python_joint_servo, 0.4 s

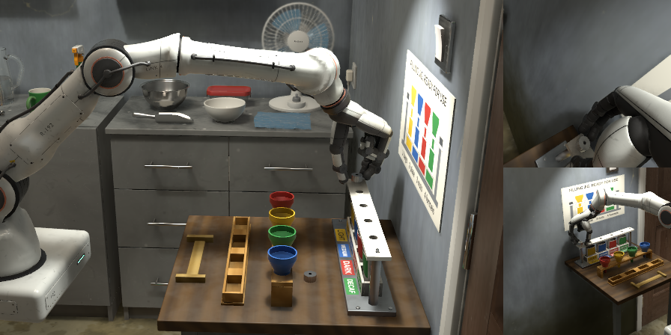R joints -12 39 58 3 57 -46, 812 239 142, 1 1 -100, 81 58 1, 38, tips 23 34 176, 33 97 179, 11 91 175, -14 61 80, -31 60 72. Torso joints 375. Base. Camera 754 -1206 694, -12 93 -35, 99 13 1
arm.servo_j([-0.215, 0.683, 1.013, 0.059, 0.992, -0.809])
arm.gripper.move(0.038)
arm.move_thumb(0.023, 0.034, 0.176)
arm.move_index(0.033, 0.097, 0.179)
arm.move_middle(0.011, 0.091, 0.175)
arm.move_ring(-0.014, 0.061, 0.080)
arm.move_little(-0.031, 0.060, 0.072)
torso.move(0.375)
base.move(0.000, 0.000, 0.000)

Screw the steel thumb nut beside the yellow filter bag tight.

arm.servo_j([-0.215, 0.683, 1.012, 0.059, 0.993, -0.809])
arm.gripper.move(0.052)
arm.move_thumb(0.022, 0.031, 0.177)
arm.move_index(0.031, 0.110, 0.181)
arm.move_middle(0.009, 0.101, 0.178)
arm.move_ring(-0.014, 0.061, 0.079)
arm.move_little(-0.030, 0.059, 0.072)
